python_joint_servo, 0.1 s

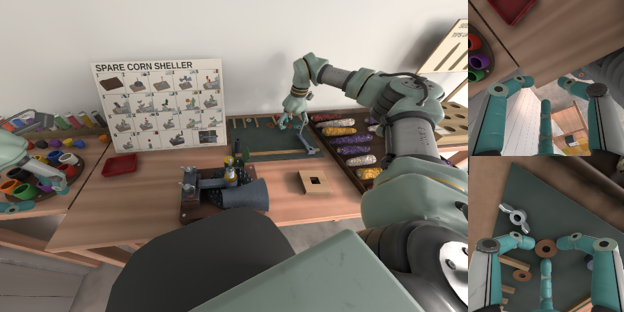R joints 100 58 -102 74 -118 106 0, 537 -468 8, 1 0 -100, -95 31 0, 38, tips 0 -28 133, 23 13 133, -23 13 133. L joints 123 55 -100 118 -106 118 -83, 395 266 149, 1 0 -100, -27 -96 -1, 45, tips 0 30 146, 27 -15 147, -26 -16 146. Torso joints 195. Base. Head -22 47. Camera 98 -30 430, 63 -25 -73, -37 -93 0
right.servo_j([1.746, 1.012, -1.781, 1.286, -2.055, 1.854, -0.008])
right.gripper.move(0.038)
right.move_thumb(0.000, -0.028, 0.133)
right.move_index(0.023, 0.013, 0.133)
right.move_middle(-0.023, 0.013, 0.133)
left.servo_j([2.151, 0.957, -1.752, 2.063, -1.849, 2.065, -1.444])
left.gripper.move(0.045)
left.move_thumb(0.000, 0.030, 0.146)
left.move_index(0.027, -0.015, 0.147)
left.move_middle(-0.026, -0.016, 0.146)
torso.move(0.195)
base.move(0.000, 0.000, 0.000)
head.move(-0.384, 0.821)

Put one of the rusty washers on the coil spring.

right.servo_j([1.744, 1.012, -1.780, 1.286, -2.055, 1.852, -0.007])
right.gripper.move(0.029)
right.move_thumb(0.000, -0.023, 0.133)
right.move_index(0.019, 0.010, 0.133)
right.move_middle(-0.019, 0.011, 0.133)
left.move_thumb(0.000, 0.031, 0.146)
